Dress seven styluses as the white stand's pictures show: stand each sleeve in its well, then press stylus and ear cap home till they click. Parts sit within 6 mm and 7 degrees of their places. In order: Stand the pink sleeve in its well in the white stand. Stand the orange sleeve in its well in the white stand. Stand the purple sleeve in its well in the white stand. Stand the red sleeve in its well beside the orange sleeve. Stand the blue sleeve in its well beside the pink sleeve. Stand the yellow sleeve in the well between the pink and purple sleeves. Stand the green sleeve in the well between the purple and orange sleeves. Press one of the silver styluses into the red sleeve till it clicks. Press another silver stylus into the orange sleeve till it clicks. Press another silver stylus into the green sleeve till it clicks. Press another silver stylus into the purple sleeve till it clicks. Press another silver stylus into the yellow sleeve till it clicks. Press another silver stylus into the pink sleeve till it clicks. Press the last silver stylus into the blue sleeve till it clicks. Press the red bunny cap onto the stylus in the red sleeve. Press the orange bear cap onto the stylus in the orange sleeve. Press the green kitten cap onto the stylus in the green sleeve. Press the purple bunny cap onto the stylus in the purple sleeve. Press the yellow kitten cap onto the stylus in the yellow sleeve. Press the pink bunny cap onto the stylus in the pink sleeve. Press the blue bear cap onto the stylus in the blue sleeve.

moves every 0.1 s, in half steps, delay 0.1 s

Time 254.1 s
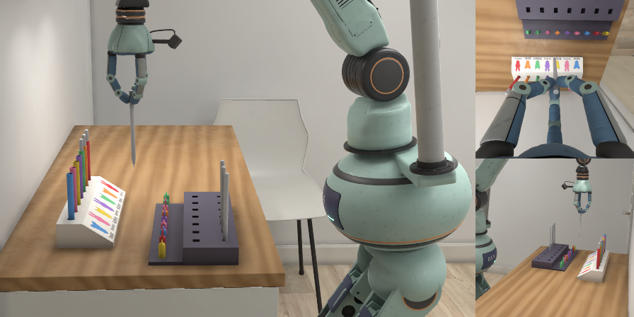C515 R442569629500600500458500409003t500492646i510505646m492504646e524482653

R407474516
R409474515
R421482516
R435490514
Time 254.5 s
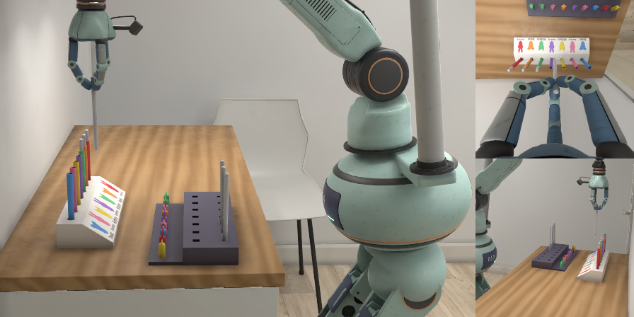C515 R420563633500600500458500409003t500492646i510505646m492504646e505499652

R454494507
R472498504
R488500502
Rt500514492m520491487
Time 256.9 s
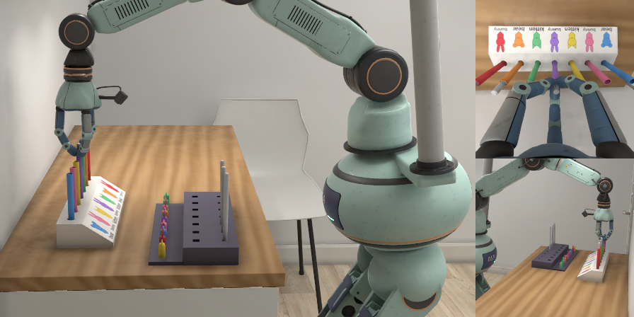C515 R415601635499600497458497409002t500493645i510506646m492505646e496511652

R502522500
R500522500
Ri482489488m519489487
R500520500
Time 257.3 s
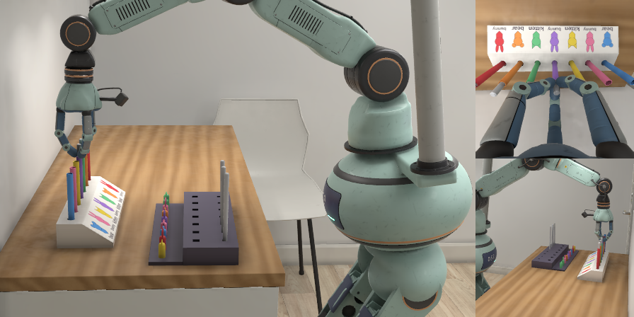C515 R415602635499600497458497409002t500493645i509505645m492504645e496511652

hold
R500518500t500510494i486492491m514492491
R500510500t500504498i495497497m505497497
R500498500t500499500i501500500m499500500
R500490500t500497500i503501500m498501500
R500480500t500495500i504502500m496502500
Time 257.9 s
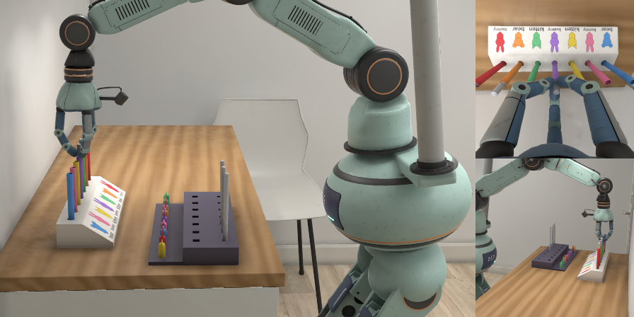C515 R415601635499600497458497409007t500491646i511506646m490505646e497510653

R500464500t500486500i511506500m489507500
R504452499t500487501i510506501
R525450490t500491501i506504501m493505501
R550452483i501501501m497502501
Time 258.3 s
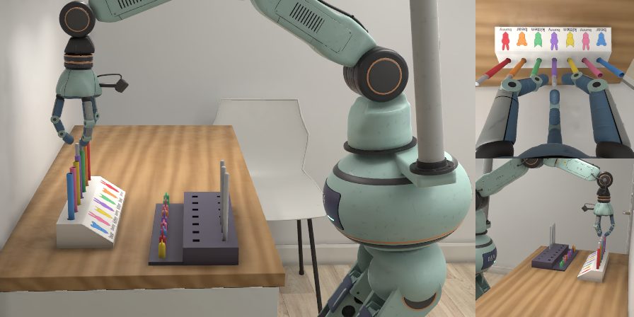C515 R417592634499600497458497409030t500478646i521512646m481511646e500505653

R575468473
R590488469
R598498465502500500500
R598498465
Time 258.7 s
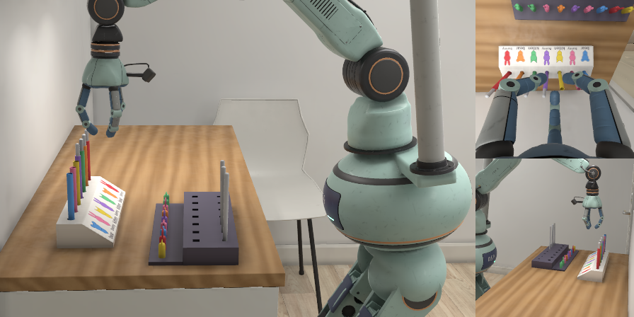C515 R436588628498600498458497409030t500477647i520511647m480512647e514490651

R596498466
R596500468501500496500
R598500467
R596498466
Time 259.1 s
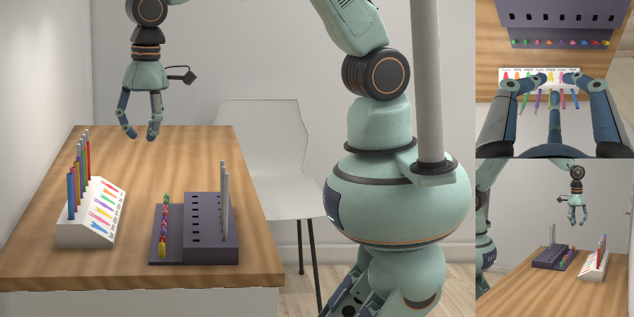C515 R458587621499600499458499409030t500477647i520511647m480512647e527481651

R596498466
R596498466502502498500
R596498466
R592500466
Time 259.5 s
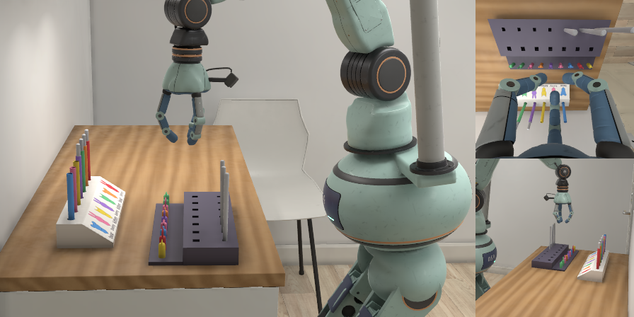C515 R479587613499600500457500410030t500477647i520511647m480512647e540474652

R579506474
R560512479
R536518487
R515518494
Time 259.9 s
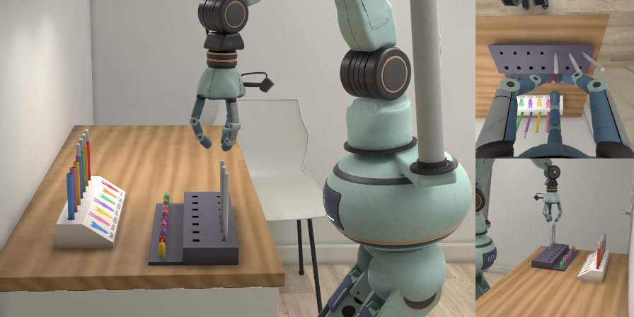C515 R493589609500600500457500410030t500477647i520511647m480512647e545472652

R504512499
R500504500
hold
hold
hold
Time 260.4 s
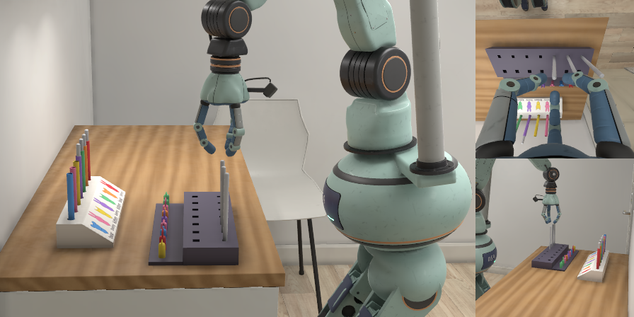C515 R494591609500600500457500410030t500477647i520511647m480512647e545472652

R498518502t500505500i496497500m505497500
R496536503
R496542501t500505500i496497500
R498540500t500505500i495498500m505497500
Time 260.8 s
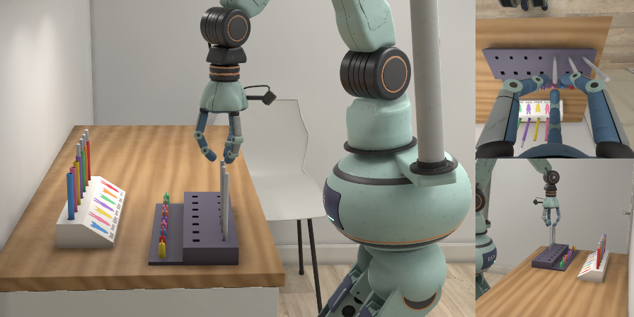C515 R493597609500600500457500410021t500482647i516509647m484509647e541474649

R500528500t500505500i495498500m505497500
R500516500t500505500i495498500m505497500
Rt500505500i495497500m505497500
R500502500t500505500i495497500m505497500
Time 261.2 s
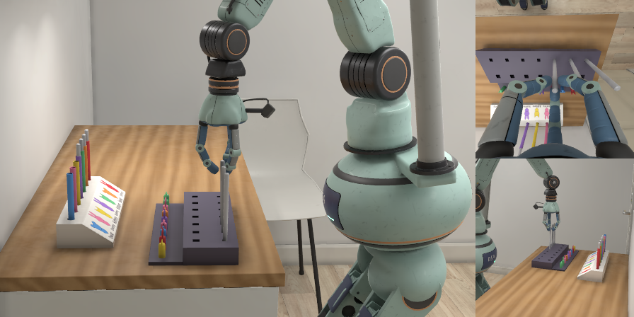C515 R493601609500600500457500410009t500488647i511507647m489506647e539475647

Rt500505500i495497500m505497500
R500498500t500500499i499499500m505497500
R500486500t500506497i492495495m508495495
R500472500t500512493i484490489m515491489
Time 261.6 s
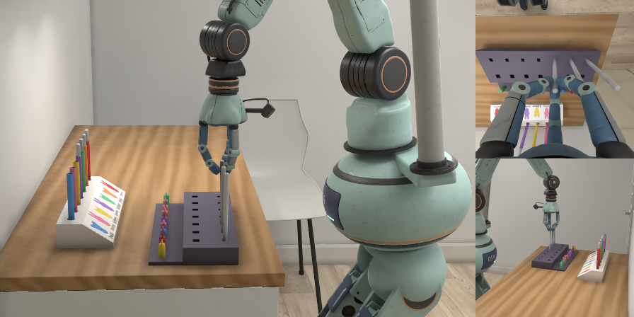C515 R493600609500600500457500410005t500489647i510506648m492505648e540475648

R500454500
R496440503
R475434506
R449438509m513493492
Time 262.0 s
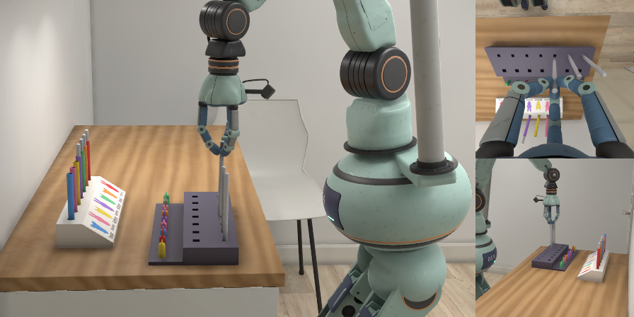C515 R491588610500600500457500410003t500490646i509505647m493504646e545472652

R425450513
R411464515t500513493i484490489m515492490
R406472518t500515492i482489487m517491488
R404472518t500513493i484490489m515492490
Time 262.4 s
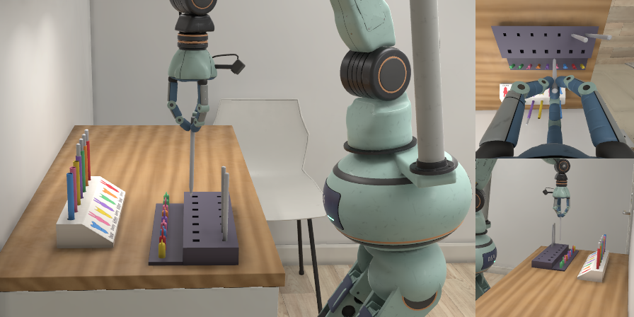C515 R472579613501600500457500410003t500490646i509505647m493504646e538475651

R406470518t500515492i482489488m516491489
R406470518t500516491i480488486m518489487
R406472518500498502500
R406472518i481487486
